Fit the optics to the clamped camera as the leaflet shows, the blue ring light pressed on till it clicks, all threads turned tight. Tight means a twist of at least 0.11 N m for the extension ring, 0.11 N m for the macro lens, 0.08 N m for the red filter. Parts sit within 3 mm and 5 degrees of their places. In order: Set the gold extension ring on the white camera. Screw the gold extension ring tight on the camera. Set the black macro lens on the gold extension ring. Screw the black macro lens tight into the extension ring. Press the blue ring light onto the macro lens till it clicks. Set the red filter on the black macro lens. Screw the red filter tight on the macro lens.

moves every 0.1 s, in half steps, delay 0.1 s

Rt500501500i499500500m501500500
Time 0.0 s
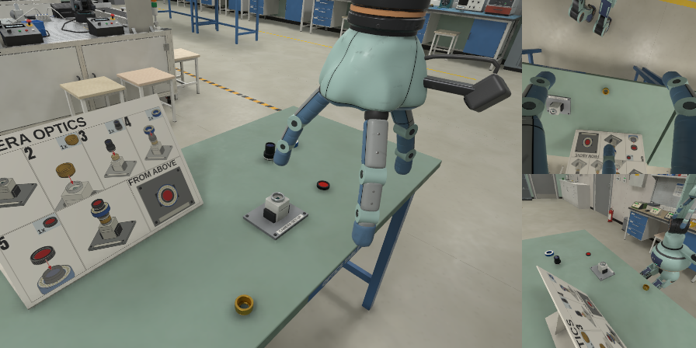C533 R525550326501600500410501456142t500418647i571541647m429541647e610485309

R498508503500494500500t500512500i490494500m510494500
R493522507500484500500
R484544513500474500500t500511499i491495499m509495499
R475566519500466500500t500507499i491495499m509495499
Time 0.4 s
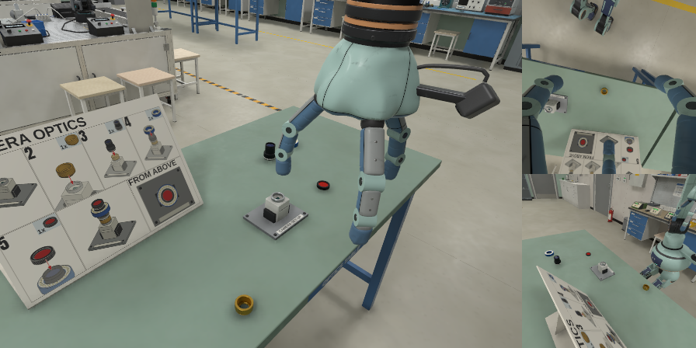C533 R523554327501600500416501446124t500430647i561535647m439535647e608485309

R468584524500462500500t500506500i490495500m510495500
R465594529502462501500t500505500i490494500m510494500
R464600531502462501500t500506500i489494500m511494500
R465600529502462501500t500507500i490494500m510494500
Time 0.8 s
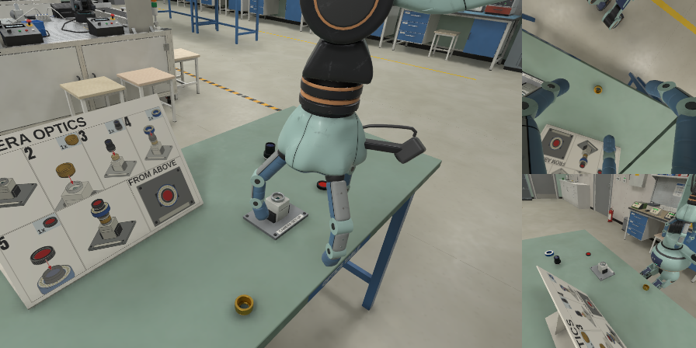C533 R516574333501600500434501424101t500438646i549528647m451528647e597487312

R464602531502462501500t500508500i490494500m510494500
R464602531502462501500t500508500i490494500m510494500
R462602530501462503500t500508500i490494500m510494500
R462598530501462503500t500509500i496497500m504497500
